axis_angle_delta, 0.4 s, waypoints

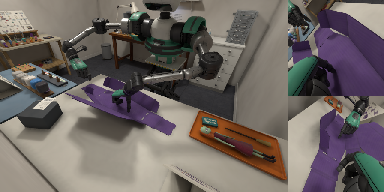R 528 -277 848, 0 12 -99, 8 99 12, 41, tips 15 8 121, 15 84 118, 7 44 74, -10 40 66, -22 39 59. L 541 51 797, 12 -1 -99, 7 100 0, 54, tips 15 0 124, 15 -94 126, 6 -44 74, -10 -40 66, -22 -39 59. Base. Camera 917 463 1272, -66 -47 -59, -59 80 3

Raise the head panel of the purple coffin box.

right position: 0.1 -0.4 -2.7; rotation: 0.22 -0.02 0.97 4.7; gripper: 4.1; thumb: -0.1 0.1 -0.4; index: 0.0 0.2 0.0; middle: 0.0 0.0 0.0; ring: 0.0 0.0 0.1; little: 0.0 0.0 0.0
left position: -0.2 0.3 -1.7; rotation: 0.54 0.60 -0.59 0.9; gripper: 3.9; thumb: 0.5 -0.8 0.1; index: 0.2 1.1 0.1; middle: 0.0 0.0 -0.1; ring: 0.0 0.0 0.0; little: 0.1 0.0 -0.1
